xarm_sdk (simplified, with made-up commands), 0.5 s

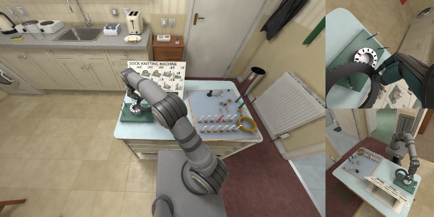R 482 335 152, 11 -49 -87, 28 85 -44, 4, tips 14 28 104, 13 50 105, 6 38 53. Base. Camera 13 161 697, 58 1 -81, 2 -100 0
arm.set_servo_cartesian([481.7, 334.8, 151.5, -153.0, 13.4, 168.7])
arm.set_gripper_position(40)
arm.move_thumb(13.8, 27.7, 104.0)
arm.move_index(13.2, 50.0, 105.0)
arm.move_middle(5.5, 38.2, 52.8)
base.move(0.0, 0.0, 0.0)

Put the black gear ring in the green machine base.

arm.set_servo_cartesian([460.2, 423.0, 127.1, -153.1, 13.3, 182.0])
arm.set_gripper_position(0)
arm.move_thumb(12.8, 37.7, 101.0)
arm.move_index(15.1, 39.1, 101.0)
arm.move_middle(5.5, 37.7, 53.4)
